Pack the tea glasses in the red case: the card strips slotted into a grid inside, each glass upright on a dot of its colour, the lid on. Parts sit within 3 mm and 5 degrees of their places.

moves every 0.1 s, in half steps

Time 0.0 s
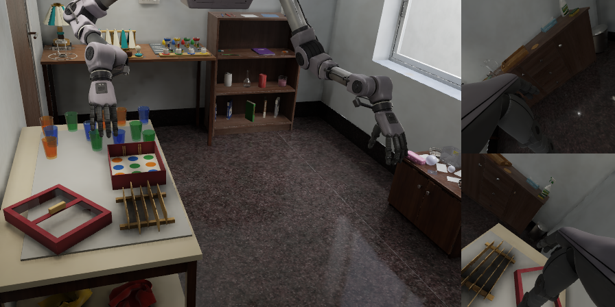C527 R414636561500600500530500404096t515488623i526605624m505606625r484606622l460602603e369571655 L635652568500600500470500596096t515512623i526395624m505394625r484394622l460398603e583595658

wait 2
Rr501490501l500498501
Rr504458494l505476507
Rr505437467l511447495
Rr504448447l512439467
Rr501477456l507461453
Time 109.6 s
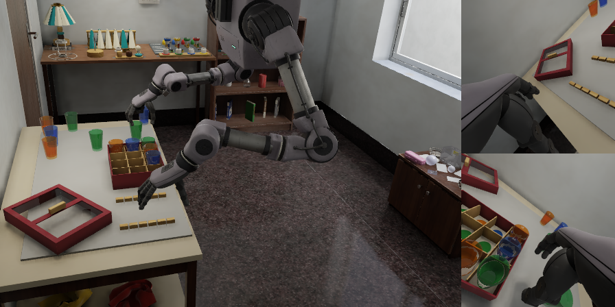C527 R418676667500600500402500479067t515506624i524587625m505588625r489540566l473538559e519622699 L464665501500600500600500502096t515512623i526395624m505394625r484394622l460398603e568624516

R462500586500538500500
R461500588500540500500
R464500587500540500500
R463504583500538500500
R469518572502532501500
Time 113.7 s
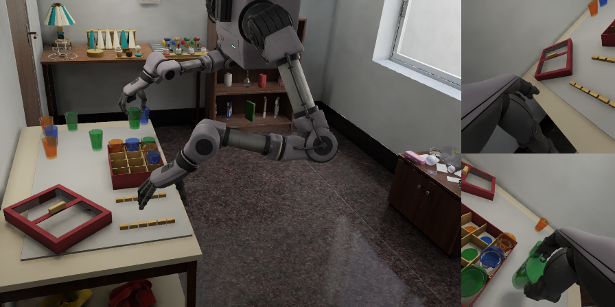C527 R411666667500600500406500467048t515514624i523577626m505578626r488543556l472540551e507614714 L464665501500600500600500502096t515512623i526395624m505394625r484394622l460398603e567624516

R509500436500462500500
R510500434500462500500
R509498437500462500500
R511500438501462498500
R509500436501460498500
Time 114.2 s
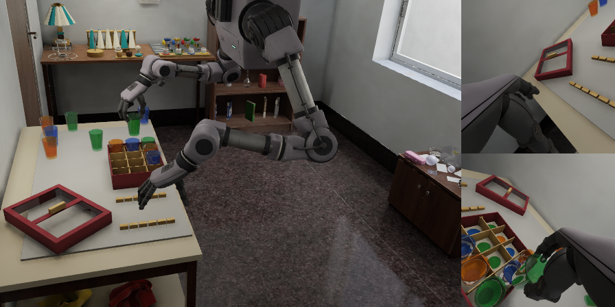C527 R414666651500600501422500438048t515514624i523577626m505577626r488543556l472540551e506626698 L464665501500600500600500502096t515512623i526395624m505394625r484394622l460398603e567624516

R509500436498462499500
R509498436498462499500
R511500436500462500500
R509504437500464500500
R507524449500470500500
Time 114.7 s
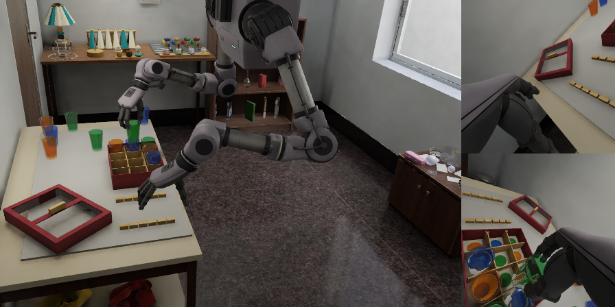C527 R416667634499600500447500415048t515514624i523577626m505577626r488543556l472540551e503635679 L464665501500600500600500502096t515512623i526395624m505394625r484394622l460398603e567624516

R506544464498478499500
R504546482501488498500
R502536494
R500518500500500500500
hold
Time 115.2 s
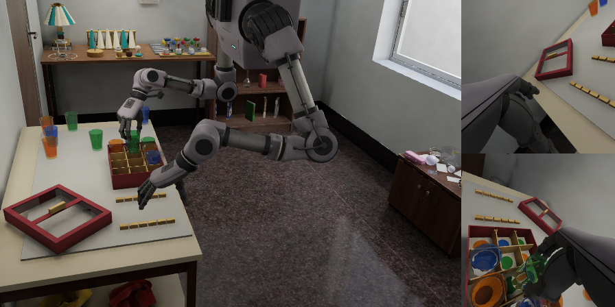C527 R417675631500600500453500411048t515514624i523577626m505577626r488543556l472540551e503637670 L464665501500600500600500502096t515512623i526395624m505394625r484394622l460398603e567624516

hold
hold
R500508500
R502520501
R504540501
R502554501
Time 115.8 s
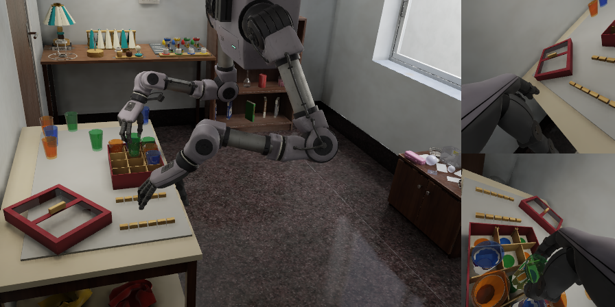C527 R417680631500600500453500412048t515514624i523577626m505577626r488543556l472540551e504637670 L464665501500600500600500502096t515512623i526395624m505394625r484394622l460398603e567624516

R501556498
R499548497
R500534500
R499522502
R499510502
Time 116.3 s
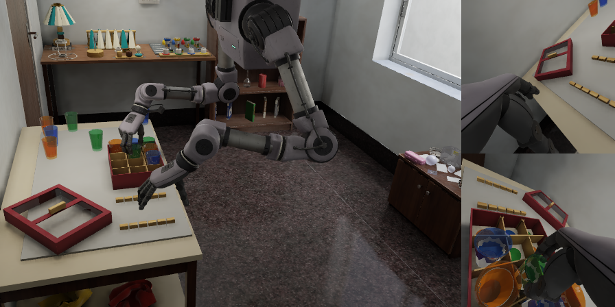C527 R417691631500600500453500412048t515514624i523577626m505577626r488543556l472540551e505637668 L464665501500600500600500502096t515512623i526395624m505394625r484394622l460398603e567624516

R500502500
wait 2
R500502500t501512499i500494499m500494499
Rt500504500i500498500m500498500
Rt500499500i500501500m500501500
R500502500
Ri500501500m500501500
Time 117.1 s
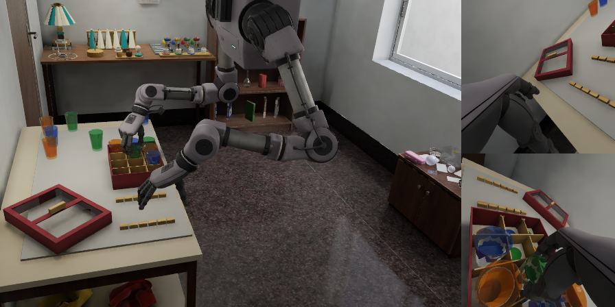C527 R417691631500600500453500412051t515512625i523578626m505579626r488543556l472540551e505637668 L464665501500600500600500502096t515512623i526395624m505394625r484394622l460398603e567624516

R500500500t500499500i500501500m500501500
R500490500t500497500i500503500m500503500
R500476500t500493500i501508500m500507500r500499503l500499502
R495452502t500492500i501510500m500509500r500498506l500499504
R484436509500502500500i501509500m500508500r500497507l500499505
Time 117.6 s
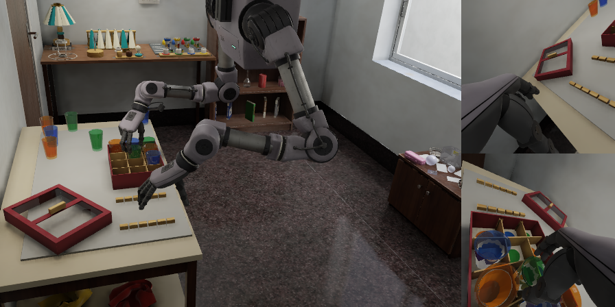C527 R417687631500600500453500412064t515506625i524585626m505585626r488542559l473539553e505637669 L464665501500600500600500502096t515512623i526395624m505394625r484394622l460398603e568624516

R456448529500504500500t500497500r500499506l500499505
R431472548500504500500i500502500r500500504l500499504
R416488560500504500500r500500503l500499503
R414496559500506500500
R414500561500506500500l500500501
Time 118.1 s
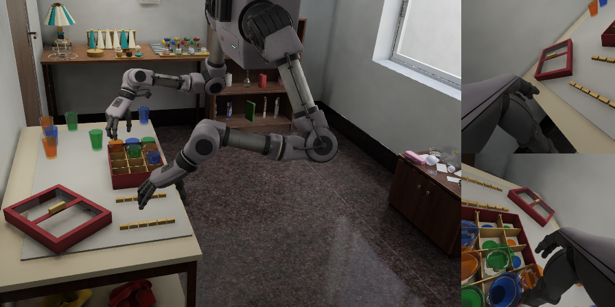C527 R401679642500600500450500413072t515503625i524590626m505590626r489540566l473537559e489633683 L464665501500600500600500502096t515512623i526395624m505394625r484394622l460398603e568624516

R412500561500506500500l500500501
R411498563499506502500
R414498559499508502500
R414500561
R414500559502506501500
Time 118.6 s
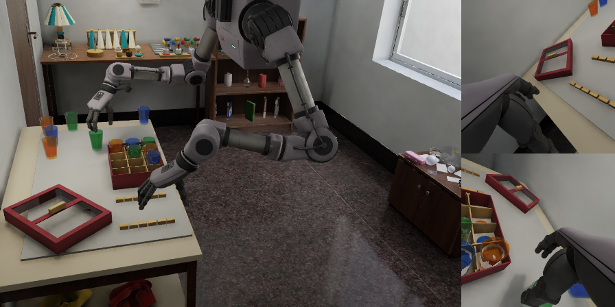C527 R378679658500600500445500416072t515503625i524590626m505590626r489540566l473537560e469626688 L464665501500600500600500502096t515512623i526395624m505394625r484394622l460398603e568624516

R420500555502506501500
R431500546500506500500
R452500534
R472500520501502503500
R488500511
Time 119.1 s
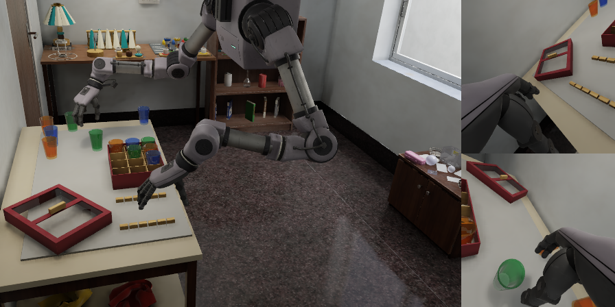C527 R363679669500600500442500418072t515503625i524590626m505590626r489540566l473537560e454620686 L464665501500600500600500502096t515512623i526395624m505394625r484394622l460398603e568624516

hold
hold
hold
R501502498
hold
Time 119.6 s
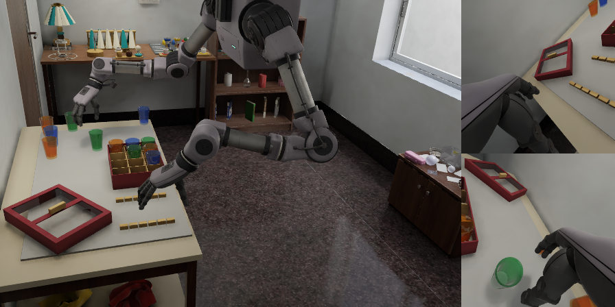C527 R362679669500600500442500419072t515503625i524590626m505590626r489540566l473537560e454620686 L464665501500600500600500502096t515512623i526395624m505394625r484394622l460398603e567624516

B503499500
B514495500
B529490500
R491494501500500500500 B543486500
B552483499
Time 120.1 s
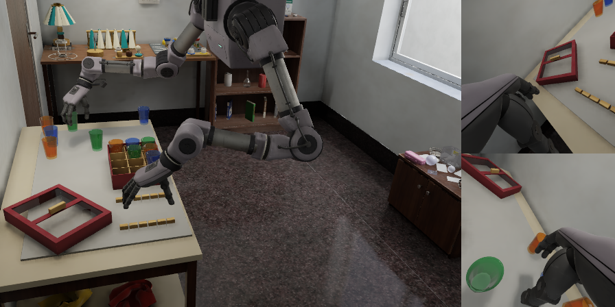C527 R348679669500600500442500419072t515503625i524590626m505590626r489540566l473537560e443620686 L450665501500600500600500502096t515512623i526395624m505394625r484394622l460398603e557624516

B556482499
B554482499
B546484500
B536488500
B521493500
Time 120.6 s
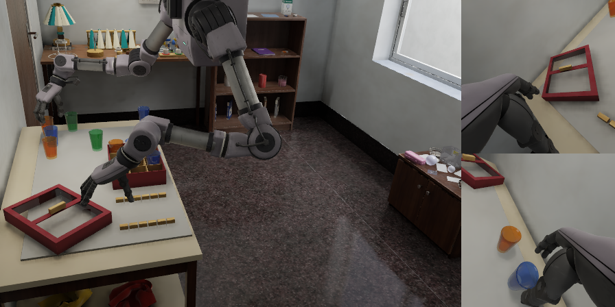C527 R322678670500600500442500419072t515503625i524590626m505590626r489540566l473537560e416620686 L424665502500600500600500502096t515512623i526395624m505394625r484394622l460398603e530624516

R507504498
hold
hold
hold
hold
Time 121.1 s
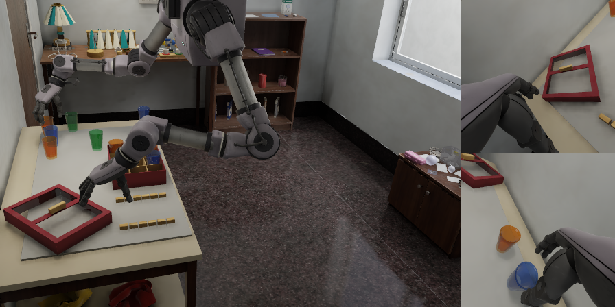C527 R323679670500600500442500419072t515503625i524590626m505590626r489540566l473537560e415620687 L424665502500600500600500502096t515512623i526395624m505394625r484394622l460398603e528624516

hold
hold
hold
R496512499m500499500
R494528498t500504500i500496500m500495500
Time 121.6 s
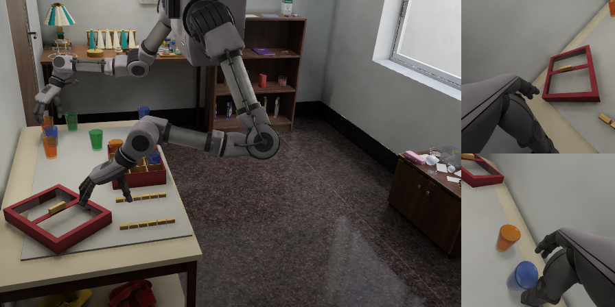C527 R322681670500600500442500419072t515503625i524590626m505589626r489540566l473537560e414620686 L424665502500600500600500502096t515512623i526395624m505394625r484394622l460398603e528624516

R493546496
R493556496t500504500m500495500
R495550496t500504500i500496500m500495500
R498536499t500504500i500496500m500495500
R500520500t500504500i500496500m500495500
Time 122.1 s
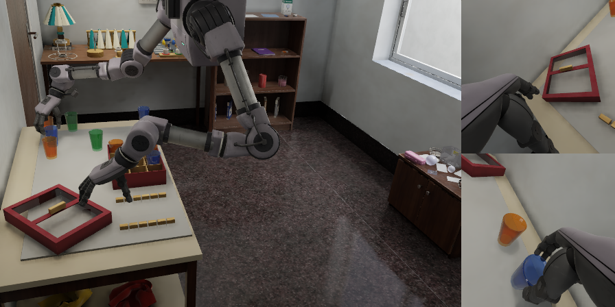C527 R321692669500600500442500419058t515510625i524583626m505581626r489540566l473537560e409619680 L424665502500600500600500502096t515512623i526395624m505394625r484394622l460398603e528624517

Rt500504500i500496500m500494500
R500500500t500504500i500496500m500494500
Rt500504500i500495500m500494500
Rt500499500i500495500m500499500
Ri500495500m500500499
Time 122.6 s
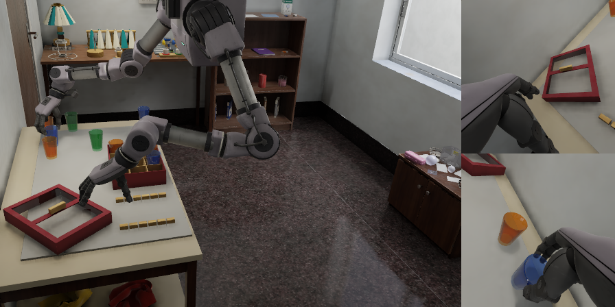C527 R321692669500600500442500419052t515510625i523577626m505577626r489540566l473537560e409619679 L424665502500600500600500502096t515512623i526395624m505394625r484394622l460398603e528624517

Ri499494500
Rt500504500i500498500m500497499
Rt501511499i500497499m500494499r500500498l500500498
R500498500t501517498i500495498m500492498r500500497
R500486500t501517498i500494498l500500497
R500470500i499492499m500491498r500500497
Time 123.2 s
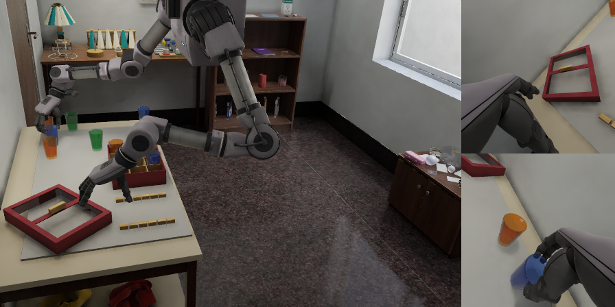C527 R321691669500600500442500419049t515512624i523575625m505575625r489540563l473537557e409619680 L424665502500600500600500502096t515512623i526395624m505394625r484394622l460398603e528624516

R499442502r500500497l500500498
R500416500l500500498
R505398498r500500497l500500498
R516396491498498499500
R547430474r500501497l500501498
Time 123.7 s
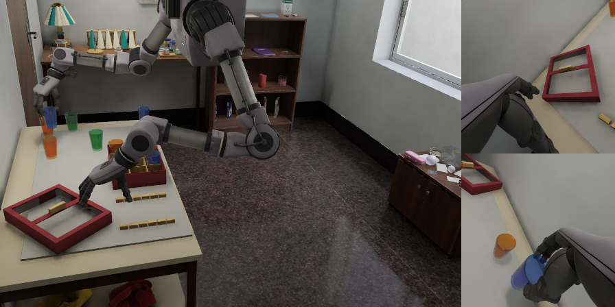C527 R323668668499600500442500418048t515512624i523575625m505575625r489540559l473537554e415619689 L424665502500600500600500502096t515512623i526395624m505394625r484394622l460398603e528624516

R581464456498496499500
R604492445501494498500
R602498444r500501499l500501498
R600500443498496499500
R601502446498494499500
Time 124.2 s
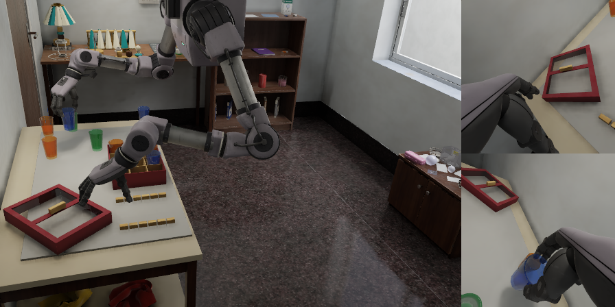C527 R349666654499600500446500416048t515512624i523575625m505575625r488542557l472539552e436625696 L424665502500600500600500502096t515512623i526395624m505394625r484394622l460398603e528624516

R604502445498494499500r500501499l500501499
R602500444498494499500
R602500444
R604500445499494497500
R602502444501494498500
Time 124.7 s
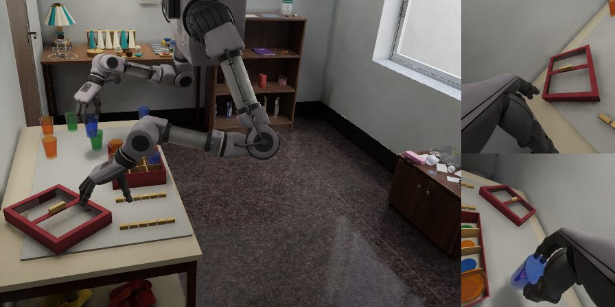C527 R376666640500600500450500414048t515512624i523575625m505575625r488543556l472540551e459631690 L424665502500600500600500502096t515512623i526395624m505394625r484394622l460398603e528624517

R600500443501494498500
R600500443
R597504446500496500500
R580524458500496500500
R557546469501496498500
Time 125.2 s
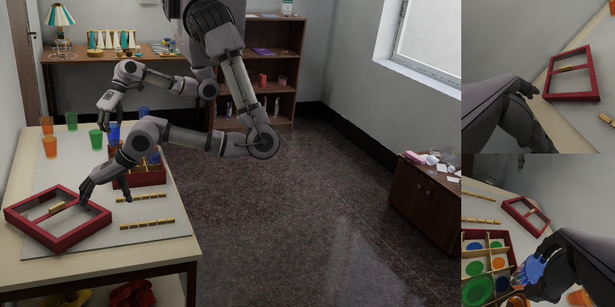C527 R399669627499600500452500412048t515512624i523575625m505575625r488543556l472540551e485634661 L424665502500600500600500502096t515512623i526395624m505394625r484394622l460398603e528624517

R528548486
R508536496
R500518500
hold
hold
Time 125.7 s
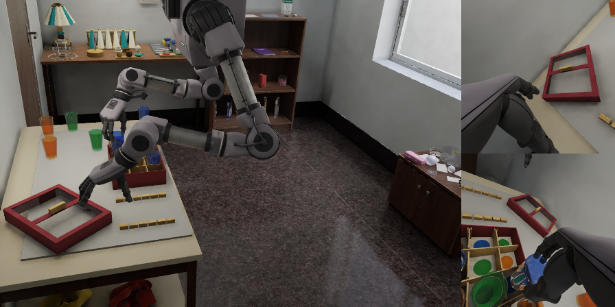C527 R401675626500600500453500412048t515512624i523575625m505575625r488543556l472540551e490633657 L424665502500600500600500502096t515512623i526395624m505394625r484394622l460398603e528624517

hold
R498508499499500502500
R499520497501500504500
R501540498501500504500
R503554499
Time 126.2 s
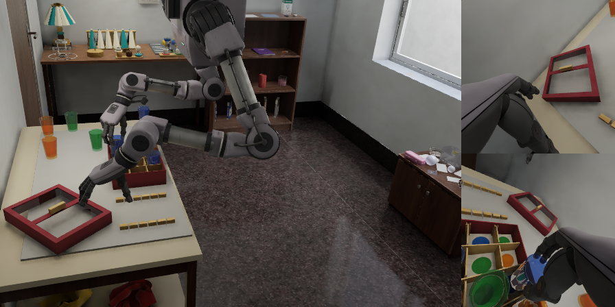C527 R401681626498600500453499412048t515512624i523575625m505575625r488543556l472540551e491632656 L424665502500600500600500502096t515512623i526395624m505394625r484394622l460398603e528624517

R502556501
R499552502
R500536500
R500524500
hold
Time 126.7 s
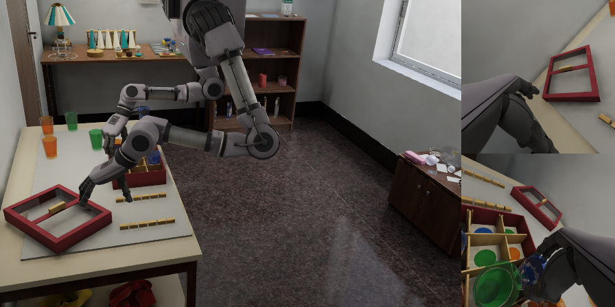C527 R401692626498600500453499412048t515512624i523575625m505575625r488543556l472540551e490632658 L424665502500600500600500502096t515512623i526395624m505394625r484394622l460398603e528624517

hold
R500500500
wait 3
R500502500t500508500i500496500m500495499
Rt500501500i500499500m500499500
Rt500499500i500501500m500501500
hold
Rt500499500i500501500m500501500
R500498500i500502500m500501500
R500488500t500495500i501505500m500506500
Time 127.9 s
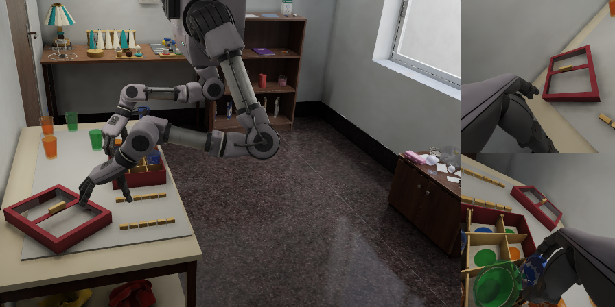C527 R401692626498600500453499412053t515509624i523577626m505577625r488543556l472540551e490632658 L424665502500600500600500502096t515512623i526395624m505394625r484394622l460398603e528624517

R500470500t500493500i501510500m500511500r500498505l500499504
R497442503t500494500i501509500r500499505
R486424510500504500500t500498500r500499505l500499505
R457436532500512500500t500501500r500499506l500499504
R427464553500520500500t500503500i500501500l500499504
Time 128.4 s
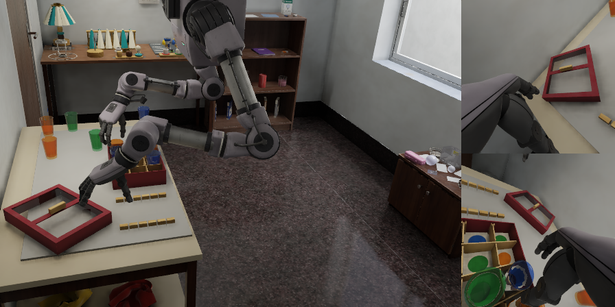C527 R398678628497600501450499413069t515504624i524587626m505588625r489541562l473539556e488633661 L424665502500600500600500502096t515512623i526395624m505394625r484394622l460398603e528624516

R410486566498524499500t500502500l500499503
R406494569498526499500
R406500569500526500500r500500501
R404500571500526500500
R406500569500526500500
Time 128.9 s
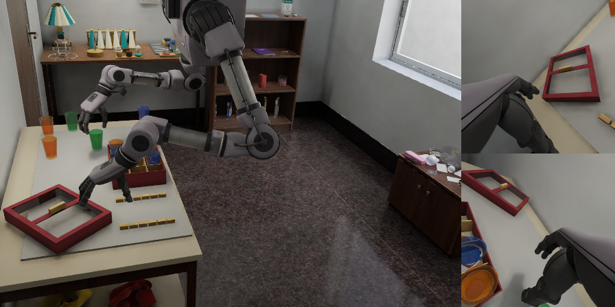C527 R374676646499600500432499427067t515505624i524588626m505588625r489540566l473538559e467632687 L424665502500600500600500502096t515512623i526395624m505394625r484394622l460398603e528624516

R406500569500526500500
R406500569500526500500
R406500569501526503500
R407500568501526503500
R407500568500528500500
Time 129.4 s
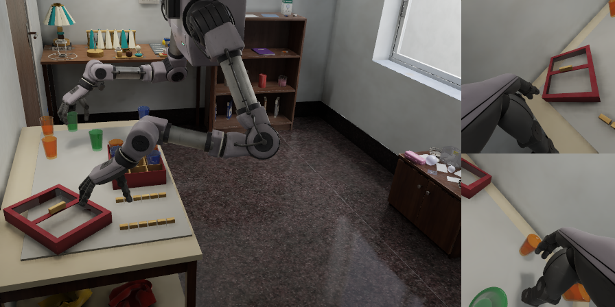C527 R350676664499600500417499445067t515505624i524588626m505588625r489540566l473538559e448627697 L424665502500600500600500502096t515512623i526395624m505394625r484394622l460398603e528624516

R406500569500528500500
R406500569502526501500
R409502568502526501500
R407502568502526501500
R406502569502526501500
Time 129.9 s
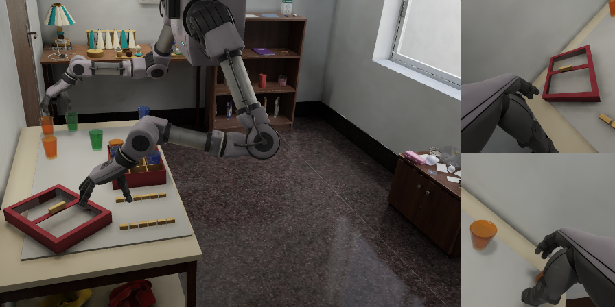C527 R325676682500600500406500466067t515505624i524588626m505588625r489540566l473538559e428623694 L424665502500600500600500502096t515512623i526395624m505394625r484394622l460398603e528624517

R410504566502524501500
R422518556502522501500
R436534544502518501500
R465542522
R488536504502502501500
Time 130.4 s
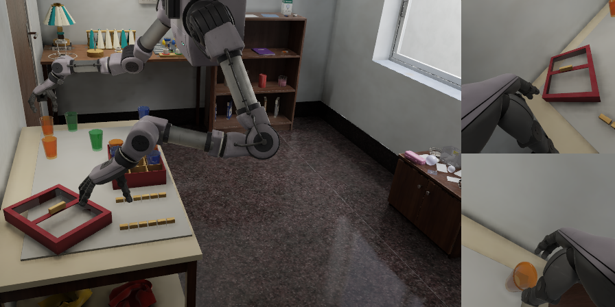C527 R307681696500600499401500483067t515505624i524588626m505588625r489540566l473538559e408616685 L424665502500600500600500502096t515512623i526395624m505394625r484394622l460398603e528624517

R501526496
hold
hold
hold
hold
hold
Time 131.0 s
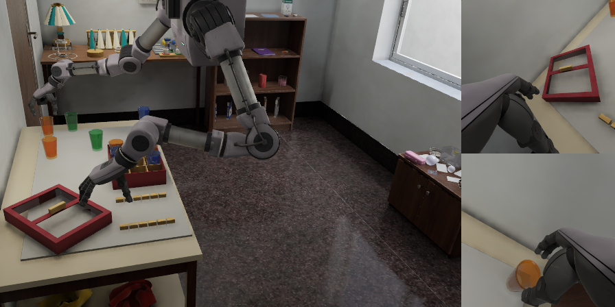C527 R307684695500600500401500483067t515505624i524588626m505588625r489540566l473538559e407616683 L424665502500600500600500502096t515512623i526395624m505394625r484394622l460398603e528624517

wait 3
R503508499t500503500i500497500m500496500
R503518499t500505500i500496500m500495500
R503528499i500496500m500495500
R501534498t500504500i500496500m500495500
R501530498t500504500i500496500m500495500
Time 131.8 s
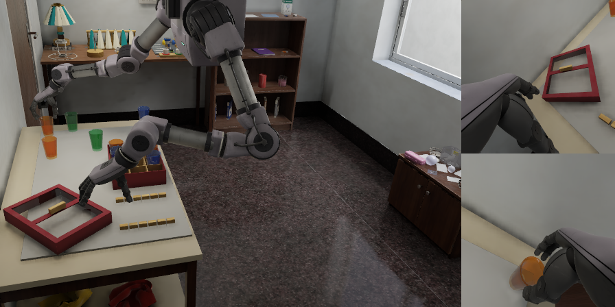C527 R307689695500600500401500483058t515510624i524583626m505582625r489540566l473538559e405615681 L424665502500600500600500502096t515512623i526395624m505394625r484394622l460398603e528624517

R500524500t500504500i500495500m500495500
Rt500504500i500495500m500495500
R500504500t500499500i500495500m500499500
Ri500495500
Rt500503500i500499500m500498500
Rt501511499i500497499m500495499r500500498l500500499
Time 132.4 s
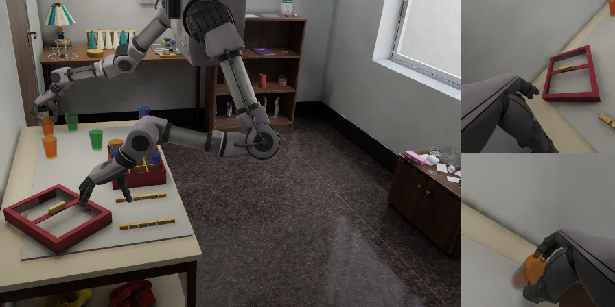C527 R307692695500600500401500483052t515511624i523577626m505578626r489540566l473538559e403614680 L424665502500600500600500502096t515512623i526395624m505394625r484394622l460398603e528624517

Rt501517498i500495499m500493498r500500497l500500497
Ri500494499m500493498
R500498500t501516498i499492499m500491498r500500497
R499488502r500500497l500500498
R499470502l500500498
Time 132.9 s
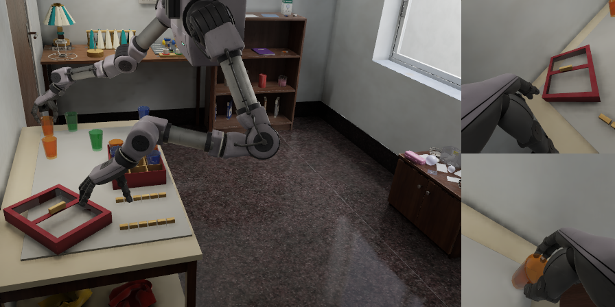C527 R308692695500600500401500483048t515514624i523577625m505577625r489540562l473538556e404615680 L424665502500600500600500502096t515512623i526395624m505394625r484394622l460398603e528624517

R497442501r500500497l500500498
R500420500l500501498
R506404494r500501497l500501498
R519400487500496500500
R548432466498488499500r500501498l500501498
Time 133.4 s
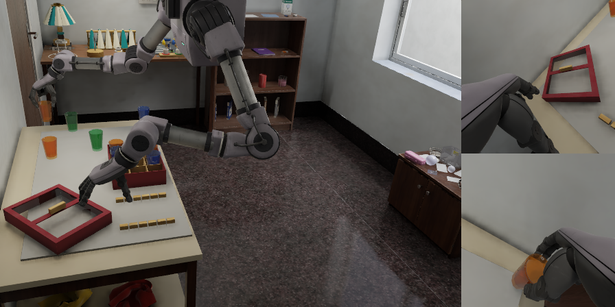C527 R309672694499600501402500482048t515514624i523576625m505577625r488541558l473539553e413617690 L424665502500600500600500502096t515512623i526395624m505394625r484394622l460398603e528624516

R574468445498480499500
R591496432498476499500
R591500432498476499500r500501499l500501499
R594500431499476497500
R594502431499476497500
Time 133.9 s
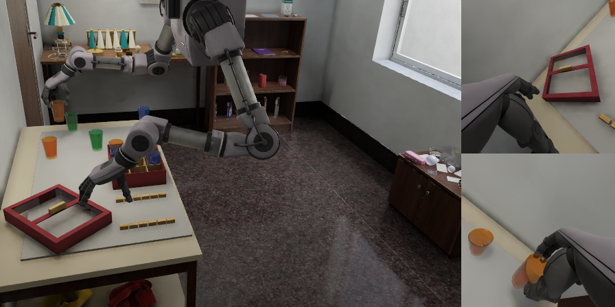C527 R330667678499600501407500464048t515514624i523576625m505577625r488542556l472540551e433622699 L424665502500600500600500502096t515512623i526395624m505394625r484394622l460398603e528624516

R592502430498476499500
R591502432498476499500
R594502431498474499500
R591502432499476497500
R591502432499476497500
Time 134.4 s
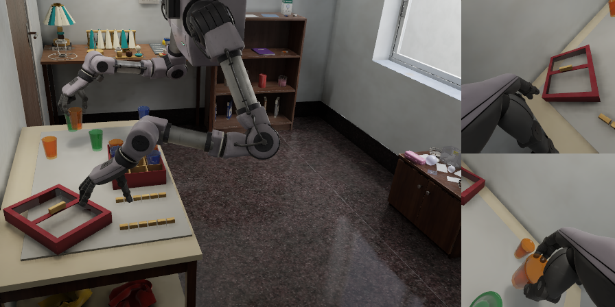C527 R354667661499600501416500445048t515514624i523576625m505577625r488542556l472540551e451625700 L424665502500600500600500502096t515512623i526395624m505394625r484394622l460398603e528624516

R591502432498476499500
R593502432498476499500
R594502431499476497500
R592502430499476497500
R589500431498476499500
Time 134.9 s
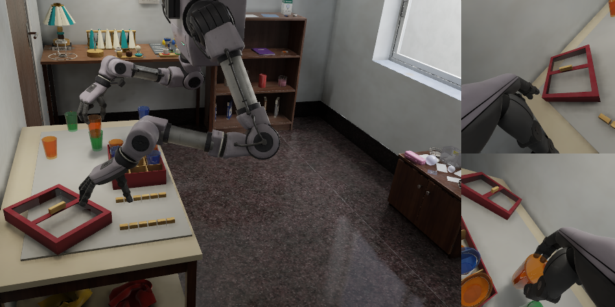C527 R378667643500600500430500429048t515514624i523576625m505577625r488542556l472540551e470632686 L424665502500600500600500502096t515512623i526395624m505394625r484394622l460398603e528624517

R583500437500478500500
R574500445501480498500
R555500457501484498500
R535500472499490497500
R515500488
